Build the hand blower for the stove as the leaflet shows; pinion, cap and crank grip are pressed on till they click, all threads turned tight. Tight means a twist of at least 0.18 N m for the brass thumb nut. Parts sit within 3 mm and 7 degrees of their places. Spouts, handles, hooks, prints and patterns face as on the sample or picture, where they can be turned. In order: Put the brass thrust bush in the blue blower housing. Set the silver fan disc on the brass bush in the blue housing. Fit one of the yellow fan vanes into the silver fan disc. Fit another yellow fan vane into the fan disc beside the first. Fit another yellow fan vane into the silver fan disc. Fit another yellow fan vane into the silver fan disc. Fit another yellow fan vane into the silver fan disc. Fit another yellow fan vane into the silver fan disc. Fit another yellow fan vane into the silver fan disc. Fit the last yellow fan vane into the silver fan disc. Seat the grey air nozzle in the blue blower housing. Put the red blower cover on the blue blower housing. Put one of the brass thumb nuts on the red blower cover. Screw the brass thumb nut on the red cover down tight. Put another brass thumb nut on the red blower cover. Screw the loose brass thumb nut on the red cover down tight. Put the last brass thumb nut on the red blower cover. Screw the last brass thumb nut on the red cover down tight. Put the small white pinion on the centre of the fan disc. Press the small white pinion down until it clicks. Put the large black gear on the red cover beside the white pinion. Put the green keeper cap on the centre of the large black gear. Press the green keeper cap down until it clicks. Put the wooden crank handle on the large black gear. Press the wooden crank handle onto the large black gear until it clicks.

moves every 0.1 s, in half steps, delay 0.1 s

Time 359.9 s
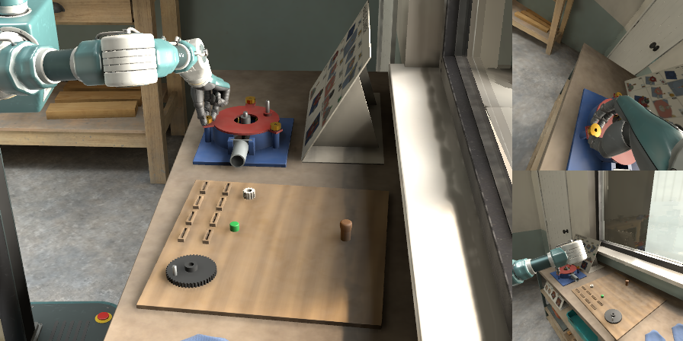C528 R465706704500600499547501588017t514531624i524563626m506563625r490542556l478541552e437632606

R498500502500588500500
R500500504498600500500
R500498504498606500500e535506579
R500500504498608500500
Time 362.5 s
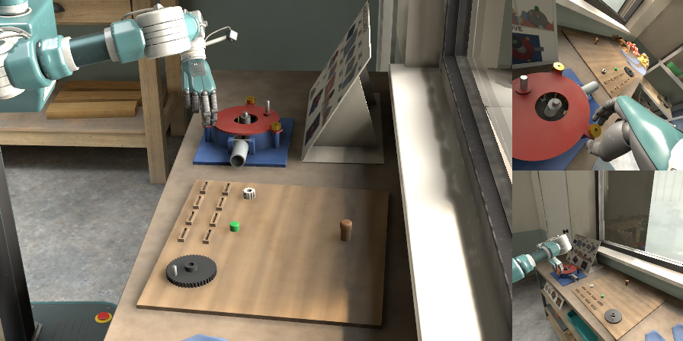C528 R466706704500600500524500403033t515523625i524571625m507571625r490540565l479538559e448634652

R498500502498454498500e494468494
R496500502498422498500e489450479
R496498500500398500500e493466451
R496500498500388500500
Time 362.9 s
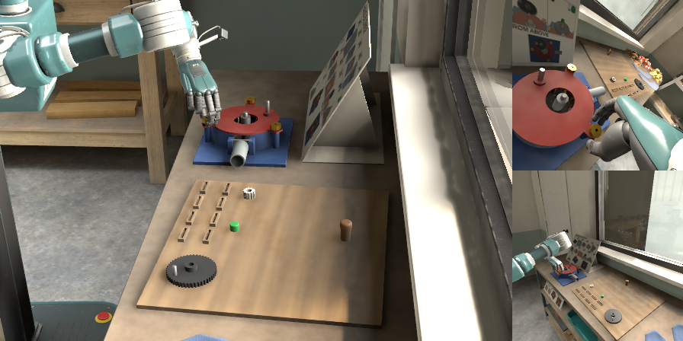C528 R466706705501600500551499414033t515523625i524571625m507571625r490540566l479539559e447629651

R498500498502384500500
R498500500502384498500e483480405
R498498500502384498500
R498498500500384500500e471492392
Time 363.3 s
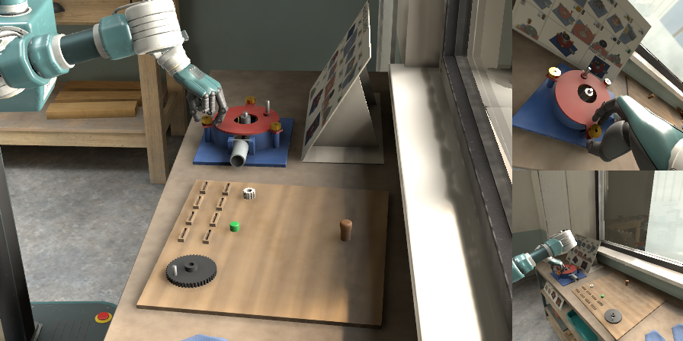C528 R466706704501600500597499478033t515523625i524571625m507571626r490540566l479539559e445625634

R498498500502384500500
R498498502502392500500e468494416
R500500500502410500500
R500500502502422500500e480476475
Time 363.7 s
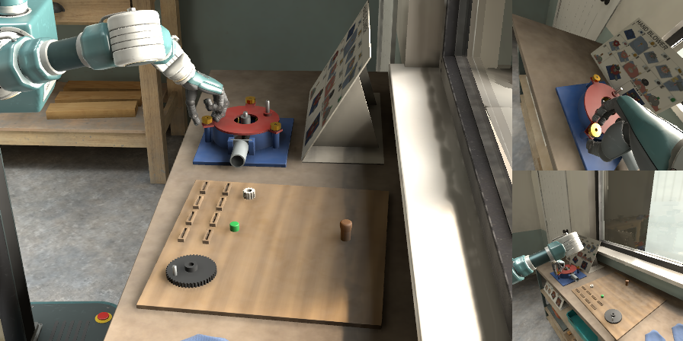C528 R465706704500600500584500555033t515523625i524571625m507571625r490540566l479539559e439624615

R500500502502430500500
R502498502502440498500
R502498502502446498500e501518486
R502500502502448500500e508568466
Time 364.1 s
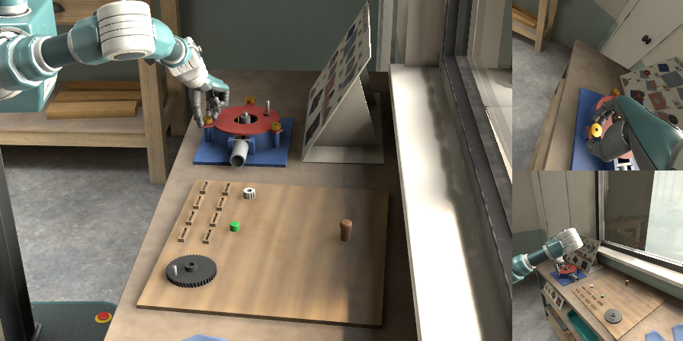C528 R465706704500600500547500588033t515523625i524571625m507571625r490540566l479539559e436619612

R500500500500448500500e513602461
R498500500500436500500e514628469
R498498502500422498500e517636491
R498502502502412500500
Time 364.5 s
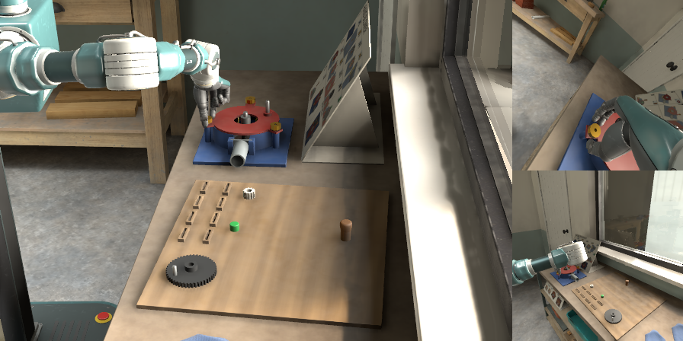C528 R466706704500600500510500599033t515523625i524571625m507571625r490540566l479539559e438636606

R498500502502400498500
R498500504500390498500
R498500504500384498500
R500500502500382498500e533510607
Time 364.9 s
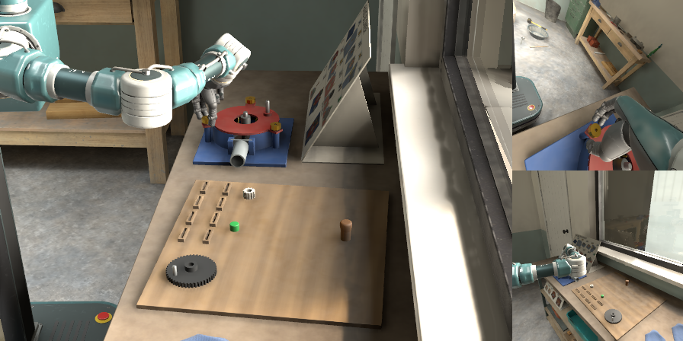C528 R466706704499600501445499584033t515523625i524571625m507571625r490540566l479539559e443653614

R500500502500382498500e528486612
R498498502498386498500t500505500i500496500m500496500
R498498502498406498500t500507500i500495500m500495500e512486587
R500498502498434498500i500495500m500494500
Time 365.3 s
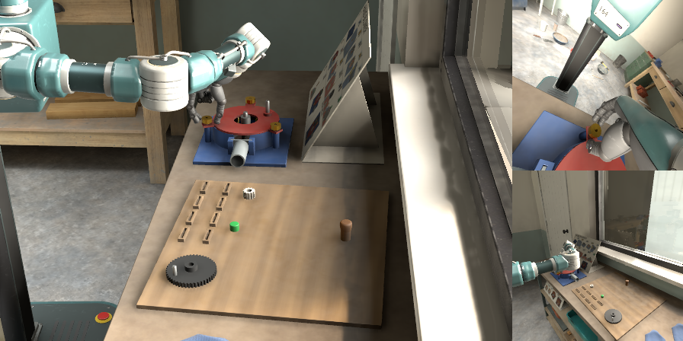C528 R465706704498600501402498517032t515524625i524570625m507570626r490540566l479539559e449653635

R500498500498466498500i500495500m500494500
Rt500500499i500495500m500494500
R498500500498498498500i500495500m500494500
Rt500502499i500499499m500498499
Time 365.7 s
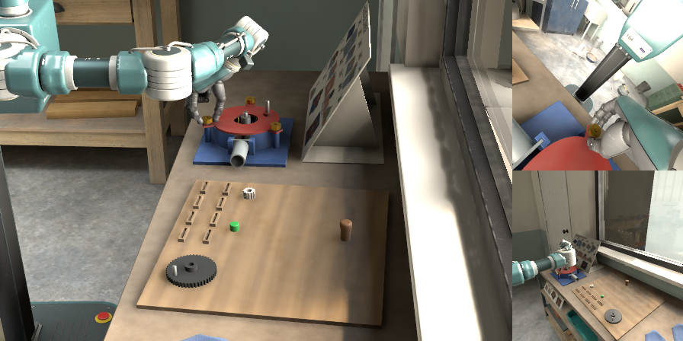C528 R465706704498600500401498487021t515528625i524564626m507563626r490540566l479539559e450652643

R500500500498506498500t501510498i499497499m500497498r500500499l500500499
R500500500498532498500t501517496i499495498m499494497r500500497l500500497e498500476
R498500500500562498500t502520495i499492498m499491496l501500497
R498500500500586498500t502518495m499490496r500500497e491500425
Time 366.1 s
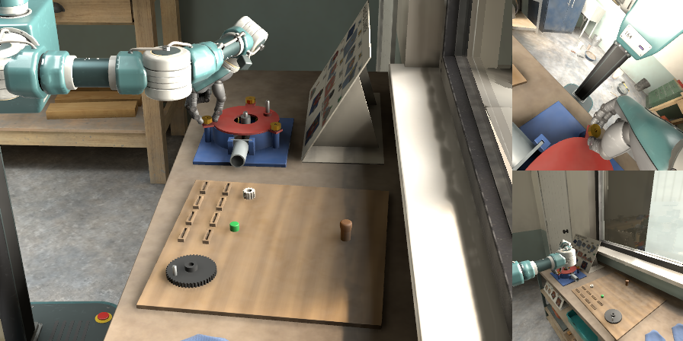C528 R466706704499600499400499495019t515529624i524563625m507563626r490540565l479539558e450652641

R498500500500600498500t501512497i499494498m500492497r500500497l501501498
R498500502500606500500l500500498
R498500502500608500500t502514496i499494498m500491497r500500497l500500498e473494404
R500500500500608500500t502516495i499493498m499490496r500500497l500500498
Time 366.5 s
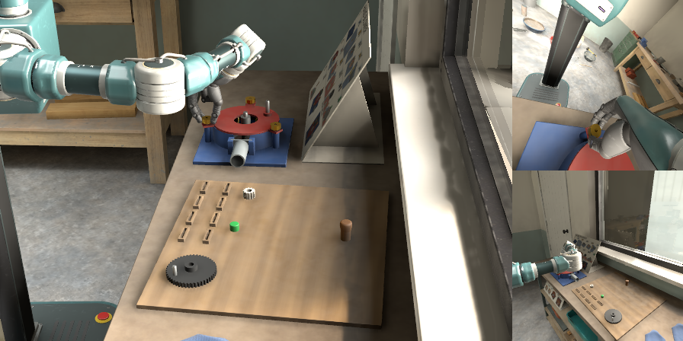C528 R465706704501600499418501557018t515530624i524562625m506563626r491540561l479540555e447653624

R500500500500606500500t502517495l500501498
R498500502500600500500i498492498r499501498l500501498e470462436
R498500502500592500500l500501498e475430458
R500500502500582500500
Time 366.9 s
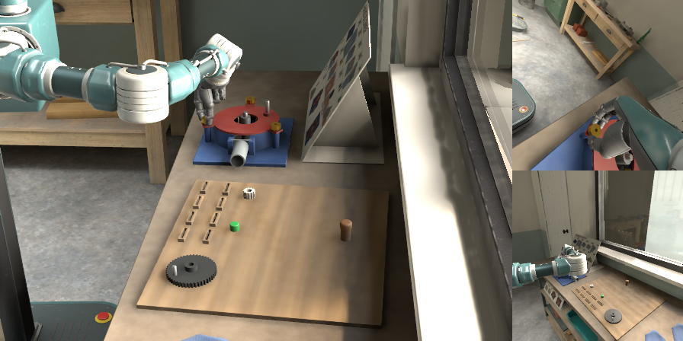C528 R465706704500600499478501598017t515530624i524562625m506563626r490540558l479541553e441648608

R500498502500574500500t502515496i499493498r500501499l500501499
R500498502500568500500m500491496
R498500502498566500500t501513496i499494498m500492497r500501499e496470502
R498500502498568500500t501512496m500493497r500501499e504522498
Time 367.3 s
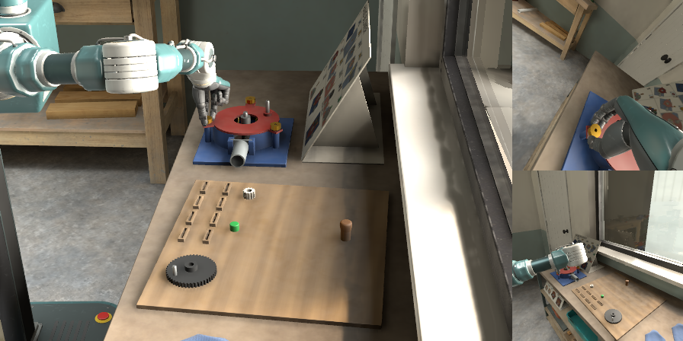C528 R465706704500600500531500595018t515530625i524562625m506563625r490541557l478542551e438633606

R498500502500574500500
R500500500500584500500t502513496m500492497r500501499
R500498502498594500500
R500500502498604500500t501512497
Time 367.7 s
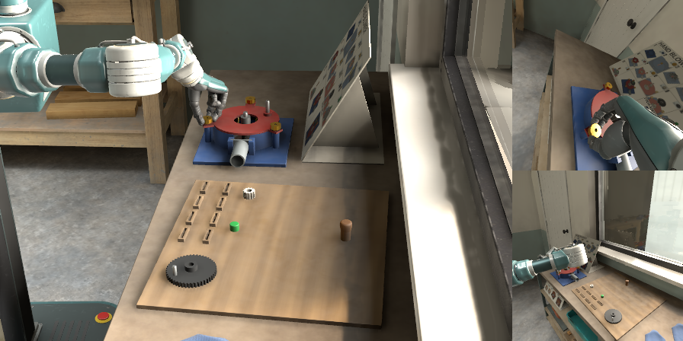C528 R465706704500600500574500568018t515530624i524563625m506563625r490542556l478542551e439636607

R500500502498608500500t500513497i499493498e534504583
R500498502498608500500t501516496i499493498m499491497
R498498502498608500500t501515496i499494498m499492497
R498500502498608500500t501514496i499495498m500493497e523518596
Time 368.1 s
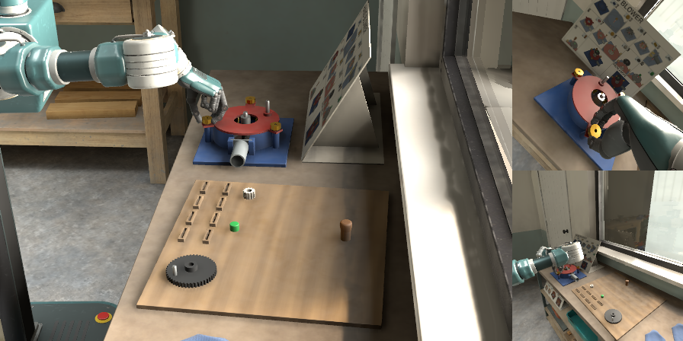C528 R466706704500600500600500501018t515529625i524562625m506562625r490543556l478542551e446638623

R498500502498608502500t502515495i499494498m500492496e516508593
R498500502498608502500t502517495m500491496e506472595
R498500502498608500500t502515496m499492497e496450588
R498498502498596500500t501507498i499497499m500496498e493458574
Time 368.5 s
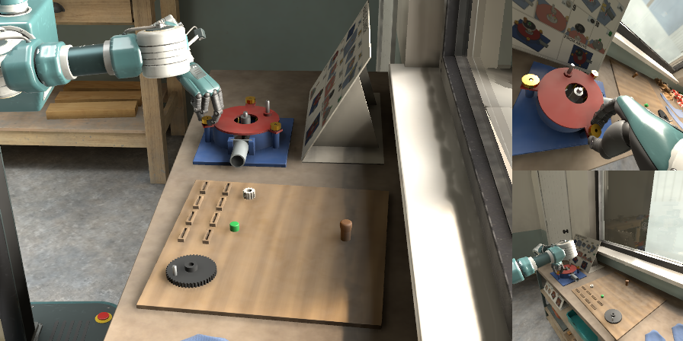C528 R466706704499600501573501432018t515530624i524562625m507563625r490543556l478542551e449638642

R498498502498576500500t500499500i499500500m500499500
R498498500500548500500i500501500m500501500
R498500500500522500500t500498500i500501500m500501500e504522506
Rt500498500i500502500m500502500
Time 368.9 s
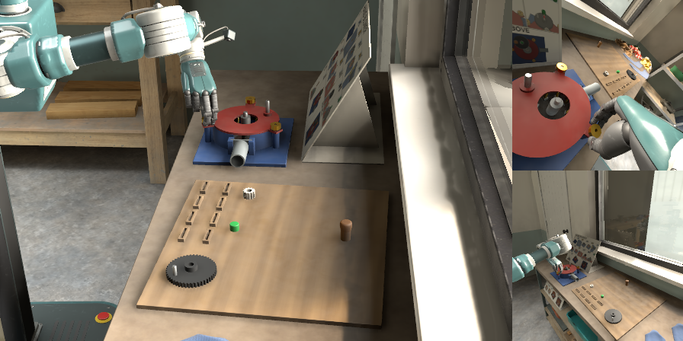C528 R466706704500600500526500404021t514528624i523563625m507564626r490543556l478542551e448634652

Rt500497500i500503500m500502500
Rt500495500i500507500m500506500r500500503l501498502
Ri500505500r500499504l501497503
R500500500500494500500r500498507l500498505
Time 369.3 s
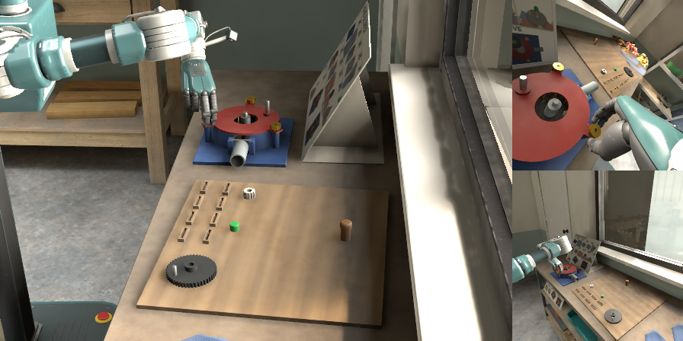C528 R466706704500600500524500403027t514525624i524567625m506568626r490542556l478541551e449636652

R498500502500468500500t501499500i500501500m500501500e494468498
R498498502498436498500r500500504e491450489
R496498500498408498500r500500502l501500502
R496500500500394500500r500500502
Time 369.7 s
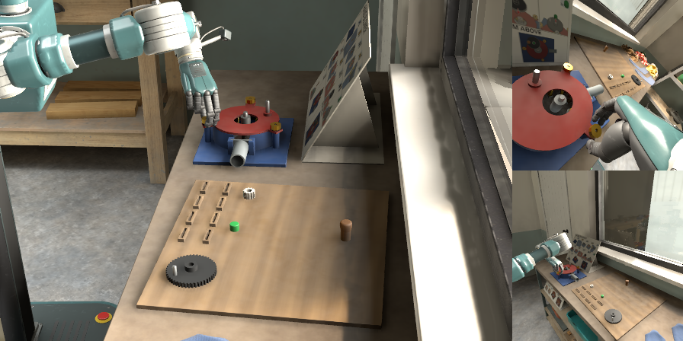C528 R466706705501600499544499410033t515523624i524570625m507571626r490541563l478539556e447630651

R498500498502386500500l500500502
R498498500502384500500r500500502l500500502
R498498500502384498500e481488396
R498498500502384498500
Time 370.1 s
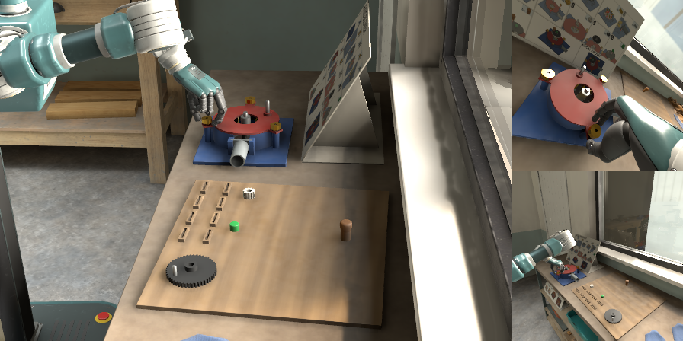C528 R466706704501600500595499468034t515522624i524571625m507571626r490541565l478539559e446626636

R498500500502384500500e469496394
R498500500502386500500
R500498502502400500500e470492434
R500500500502416500500
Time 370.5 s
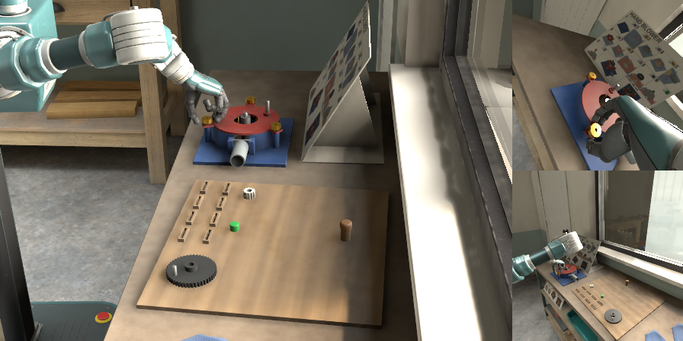C528 R465706704500600500588500547034t515522624i524571625m507571626r490541566l479539559e440624616

R500500502502426500500e481470483
R500498502502436500500
R502496502502444498500
R502498502502448498500e506548476
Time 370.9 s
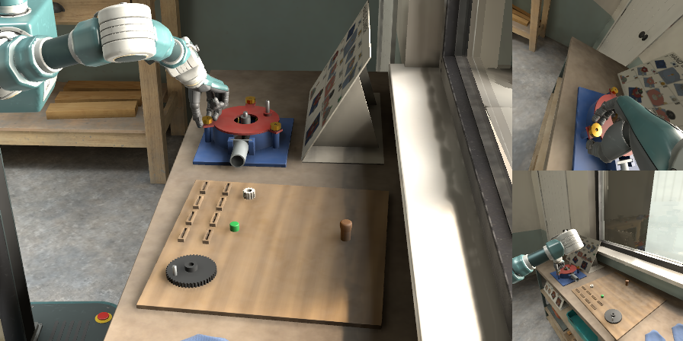C528 R465707704500600500551500586034t515522624i524571625m507571626r490541566l479539559e436619612

R500502502502448498500e511592459
R500502500500442500500e513616461
R498500500500430500500e515620483
R498500502500418500500
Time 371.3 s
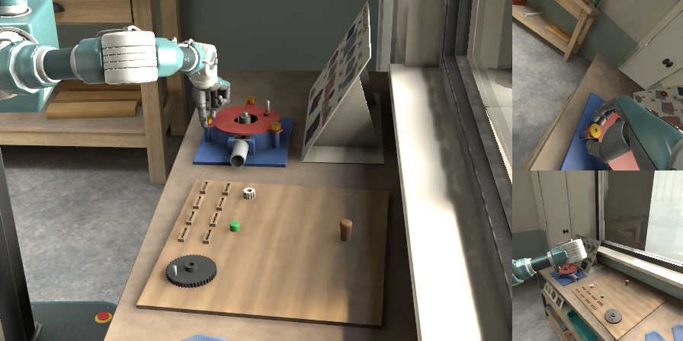C528 R466707704500600501516499599034t515522624i524571625m507571626r490541566l479539559e438633606

R498500502500406498500
R498500504502394498500e532550564
R498500502502386498500
R500500502500382498500e535520603
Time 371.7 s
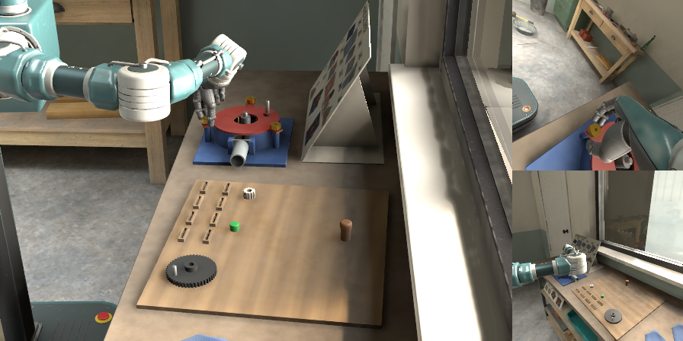C528 R466707704499600501454499589034t515522624i524571625m507571626r490541566l479539559e443650612

R500500502500382498500e530502610
R498500504498382498500t500501500m500498500
R498500502498396498500t500505500i500495500m500494500
R498498502498418498500e507492573
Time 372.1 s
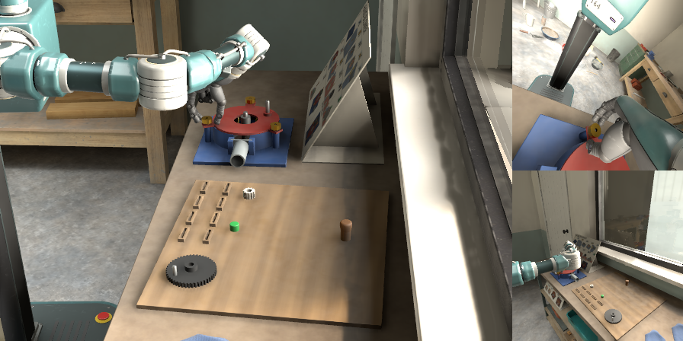C528 R466707704499600501404498526033t515523624i524571625m507571626r490541566l479539559e449652633

R500500500498450498500t500505500i500495500m500494499
R500500500498478498500t500504500i500495500m500494499
Rt500504500i500495500m500494500
Rt500502500i500499500m499500500
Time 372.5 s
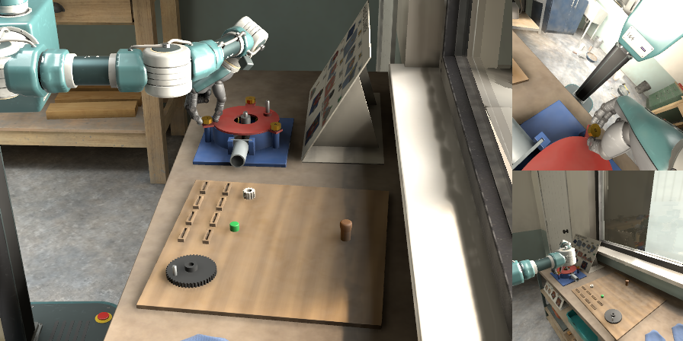C528 R466706704499600500401499486021t515528624i524565625m507564625r490541566l479539559e450651643

Rt500506498i499498499m500497498r500500499
R500500500498518498500t501512496i499495498m500494497r500500497l500500498
R498500500498546498500t502516495i499492497m500491496l501500497
R498500500500576498500t502512497i499493498r500500497e493504433
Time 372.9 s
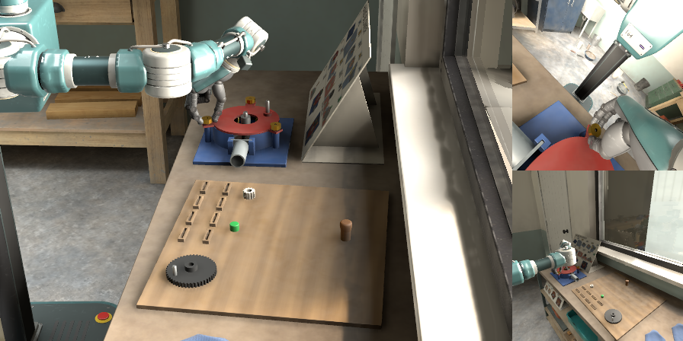C528 R466707704500600500400499494018t515531624i524563625m506564625r490541564l479539558e450651642

R498498500500596498500t502513496i499493498r500500497l501501497
R498498500500606500500t502514496e484498409
R498500500500608500500r500500497l500500498
R498498500500608500500i498493498r500500497l500500498
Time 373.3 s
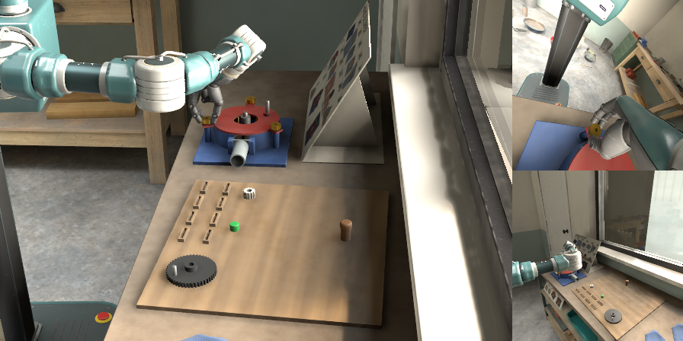C528 R466707704500600499418501557017t515531624i524563625m506563625r490541561l479540555e448652627

R498498500500608500500e468478414
R498498502500604500500r500501497l500501498
R498498502500598500500e472444446
R498498502502590500500e476424468
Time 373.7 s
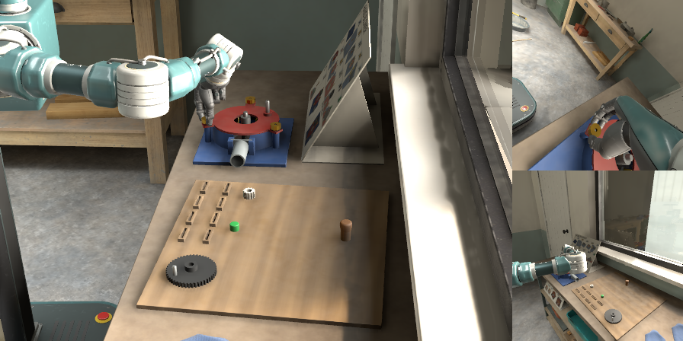C528 R466707704500600499477501597017t515531624i524563625m506563625r490541558l479540552e442647610

R498498502502576500500t502512496r499501499l500501499
R498498502500566500500t502514496r499501499
R498498502500562500500t502513496l500501499
R498498502498564502500t502509497i499495498m500494498r500501499e497476508
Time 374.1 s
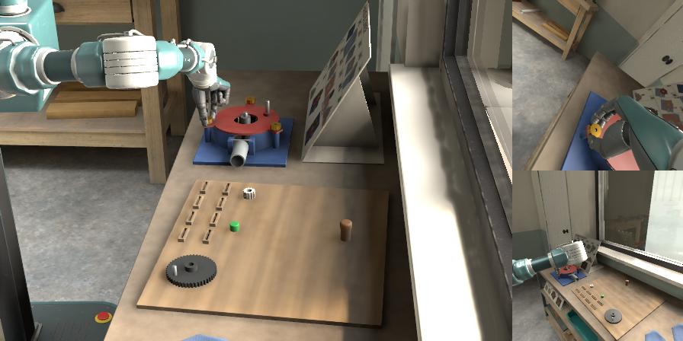C528 R466707704500600500529500596018t515531624i524563625m506563625r490542557l478541551e438632606

R496498502498566502500e504530494
R498498502500568500500e511566491
R498498502500576498500t502512497i499494499m500493498e517564509
R498498504498592500500t502514496i499492498m500492497
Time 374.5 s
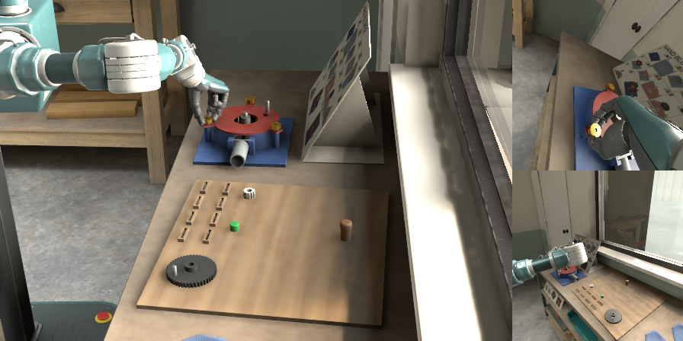C528 R466707704499600500569500573018t516530624i524564625m506563625r490543556l478542551e438634606

R498498504498604500500t501512497i499493498m500493497
R500498504498608500500t501513496i498492498m499492497e534502583
R500498504498608500500t501515496
R500498504498608500500t502515495e527492602
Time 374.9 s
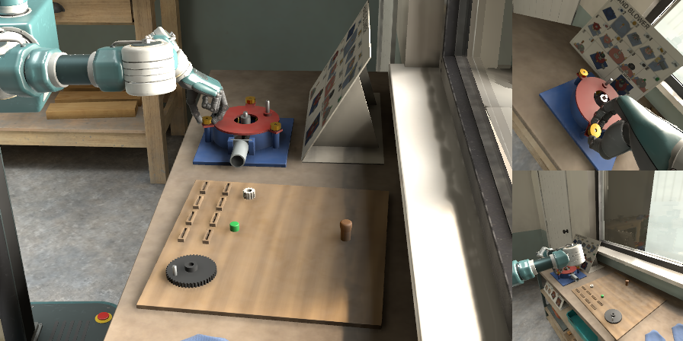C528 R466706704500600500599500510018t515530624i524562625m506562625r490543556l478542551e444640618

R500498502498608502500m500493497
R498498502498608502500e516502593
R498500502498608502500e506476593
R498500502498608502500e496446592
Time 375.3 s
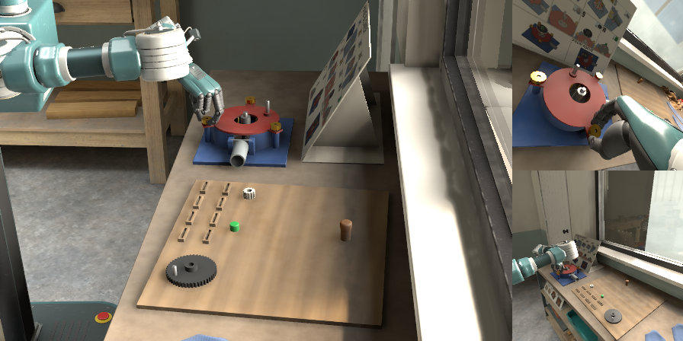C528 R466706704500600501579501439017t515530624i523562625m506562625r490543556l478542551e449640637

R498498502498598502500t501508498i500497499m500497499e491452576
R498498502498578502500t500499500i500499500m500500501
R498498502500550502500i500501500m500501500e503518520
R498500502500524502500t501498500i499502500m500501499
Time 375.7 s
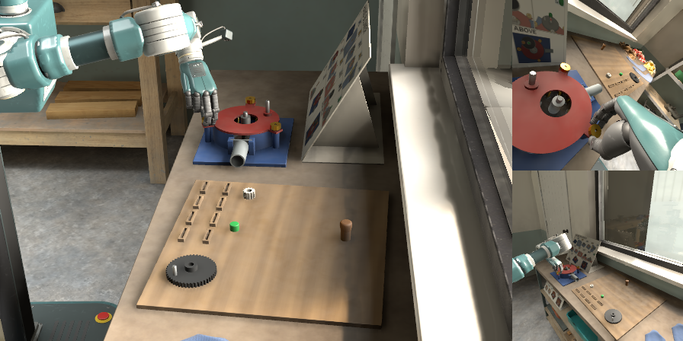C528 R466706704501600500530500404020t514529624i524563625m506564626r490543556l478542551e448633652

Rt501498500i499502500m500501499
R496500502t501497500i500503500m500502500
Rt500495500i500507500m500506500r500499504l500499503
Rt500496500
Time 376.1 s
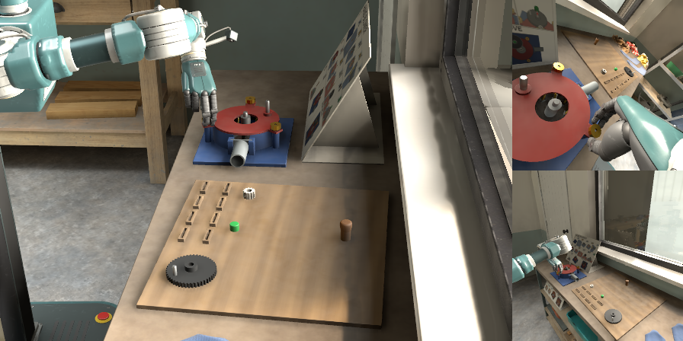C528 R466706704500600500524500403025t515526624i523566625m506566625r490543556l478542551e448635652

R498500500500498500500i500503500r500497504l501498506
R498500502500474498500r500499505l500499503e496480498
R498500502498442498500m501500500r500499505l500500503e491454491
R498498500498412498500r500500504l500500502
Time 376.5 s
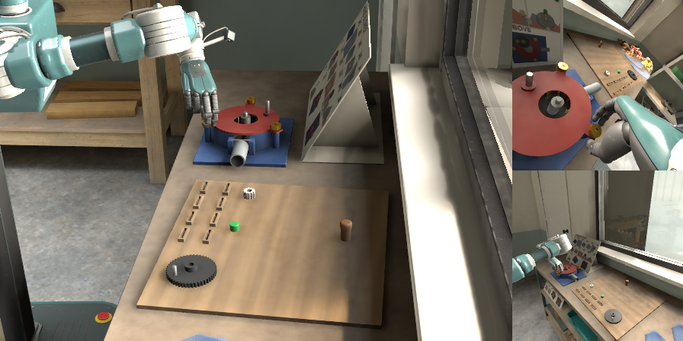C528 R466707705501600500535500406033t514523624i523571625m506571625r490540562l478540556e448634652

R498498500500396500500
R498500498500386500500r500500501
R498500500502384498500r500500501l501500501
R498498500502384498500
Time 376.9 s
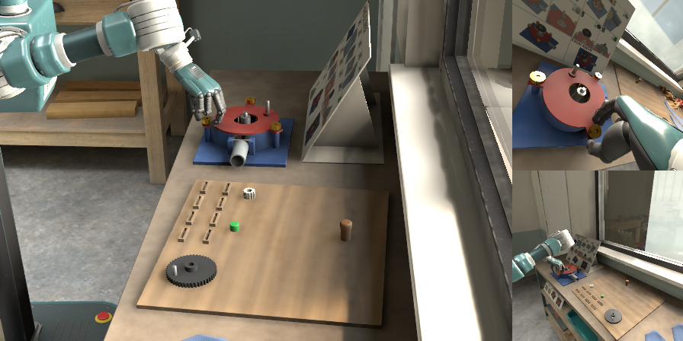C528 R466707704501600499589499455033t514523624i523571625m507571625r490540565l478540558e446626643

R498498500502384500500e477492392
R498498500500384500500l500499501
R498498500502384500500e467498403
R498500500502398500500
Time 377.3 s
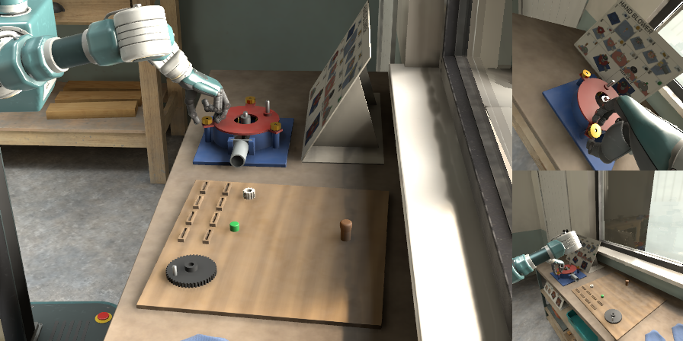C528 R465706704501600500594499535033t514523624i523571625m507571625r490540566l479539559e442624622

R500498500502414500500e475484456
R500500502502424500500
R502498502502434500500e486468499
R502498502502444498500
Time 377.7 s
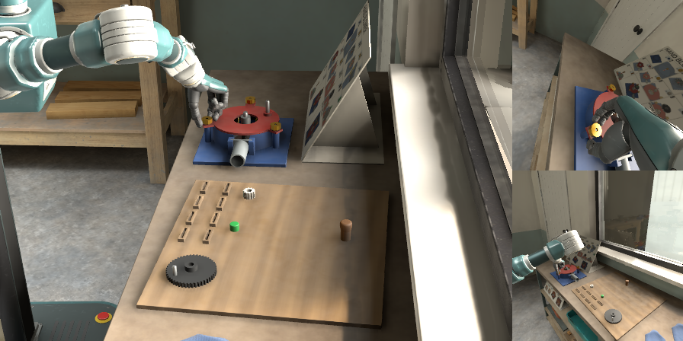C528 R465707704500600500557500582033t515523624i523571625m507571625r490540566l479539560e437621612

R502498502502448498500e503530482
R500500502502448500500e511580463
R498502500502446500500e513610461
R498500502500434500500e514628473
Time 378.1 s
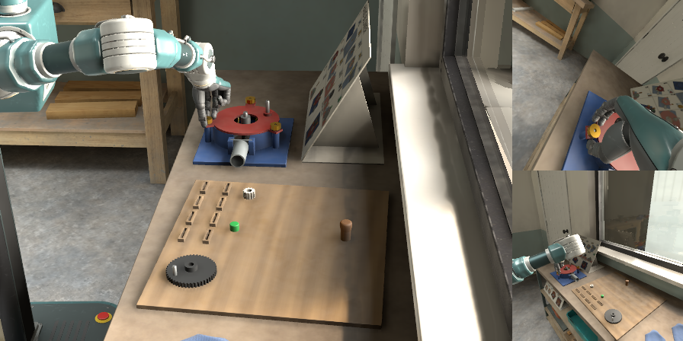C528 R466707704500600501523499597033t515523624i523571625m507571625r490540566l479539560e437626609

R498500502500422498500e518634499
R498500502500410498500
R498500502502398498500
R498498502502388500500
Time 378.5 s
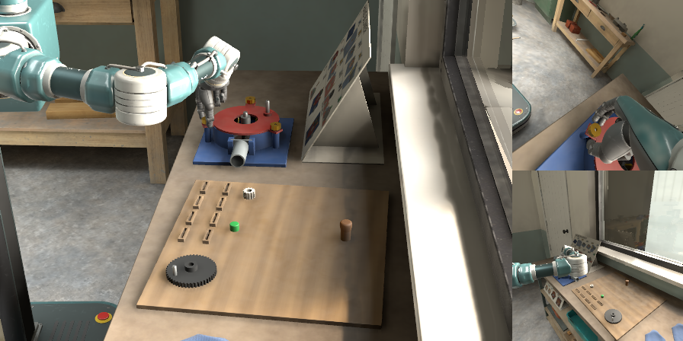C528 R466707704500600501468499595033t515523624i523571625m507571625r490540566l479539560e441649608

R498500502500382500500
R498500504500382498500e534504613
R498500504500382498500e526480612
R500498502498390498500t500503500i500495500m500496500
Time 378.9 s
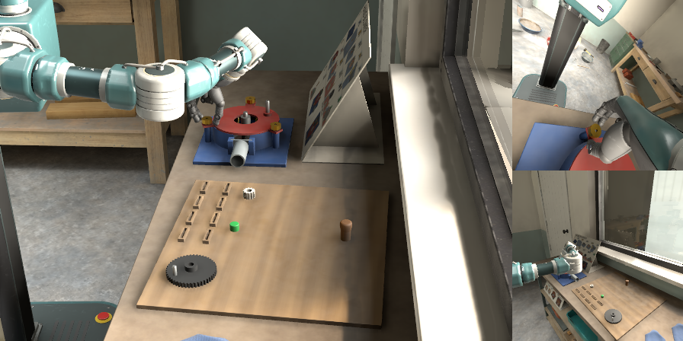C528 R465707704498600501409498542033t515523624i523571625m507571625r490540566l479539560e447655626

R500498502498412498500t500504500
R500500500498440498500i500495500m500495500e504492554
R500500500498470498500t500503500i500495500m500495500
Rt500503500i500495500m500495500
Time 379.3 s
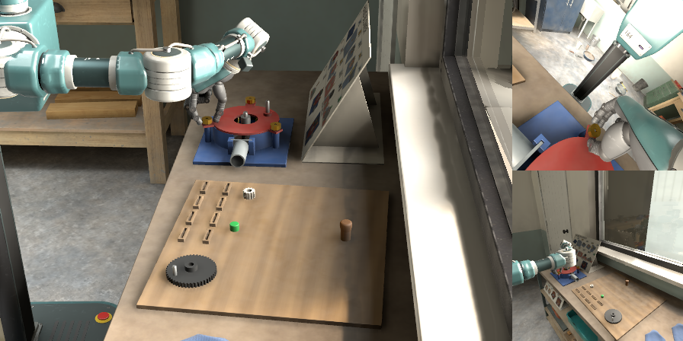C528 R466707704498600500401498488024t515526624i523565626m507566625r490540566l479539560e450653642

R498500500t500503500i500499499m500495500
R500500500498500498500t500503500i500500499m499500500
R500500500498510498500t501502499i500496499m500499499
R498500500498538496500t501507498i499493499m500496498r500500498l500501498
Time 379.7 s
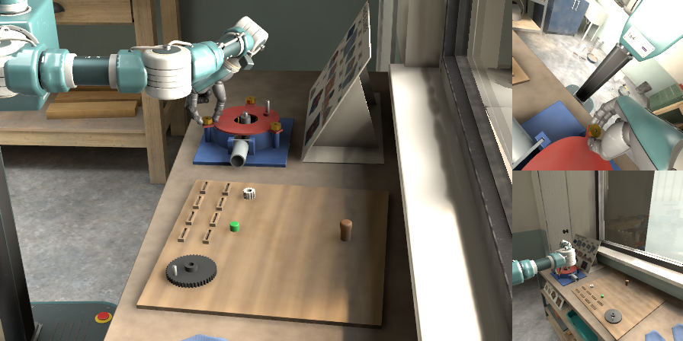C528 R466707704499600500401498486021t514529624i524565625m506564626r490540566l479539560e450652643

R498500500500568496500t502512497i499490498m500492497r500500497l501500497e494502439
R498500500500590498500t502514496i499490497m499492497r500500497l501501497
R500500500500602500500t503515496r500500497l501501497e484500409
R500500500500608500500i498491497r500500497
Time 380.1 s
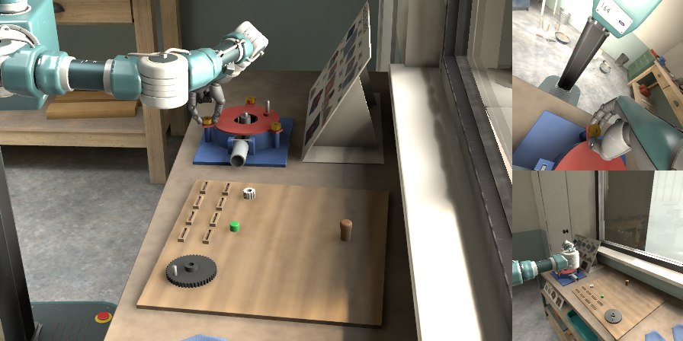C528 R465707704500600499406501535018t514530624i524562625m506562625r490540563l479540557e449653633

R498498500500610500500r500500497l500500498
R498498500500610500500m500493497r500500497l500500498e466484405
R498500500500606500500
R498500500500600500500r500501497l500501498e470454438
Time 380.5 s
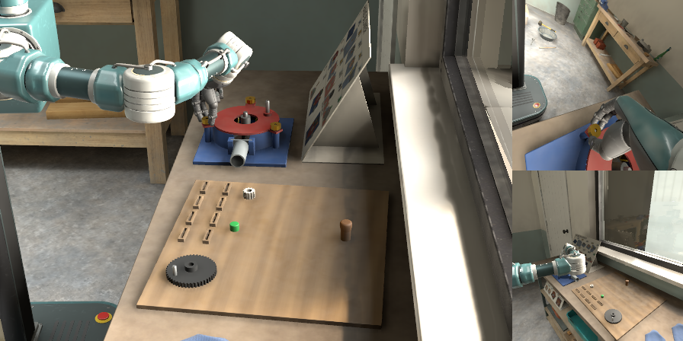C528 R466707704500600499456501590017t514530624i524562625m506562625r490540559l479540554e444651614

R498500500500592500500e475432458
R498498502500582500500
R498498502500572500500i498490497r499501499l500501499
R498498502500568500500
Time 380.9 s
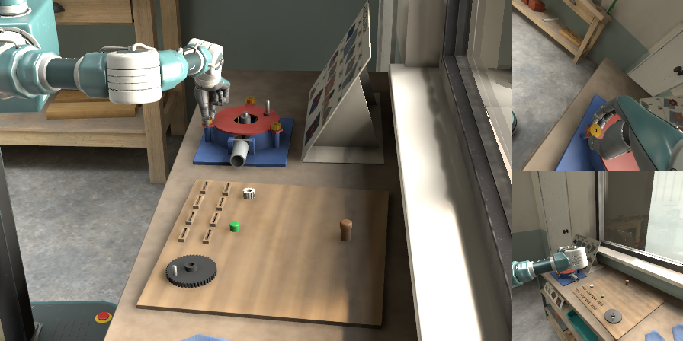C528 R466707704500600499516501599017t514530624i524563625m506562625r490541557l478541552e439639606

R496500502500568500500e496478500
R496500502500570500500r500501499e502522494
R498498500500574500500
R498498502498584500500
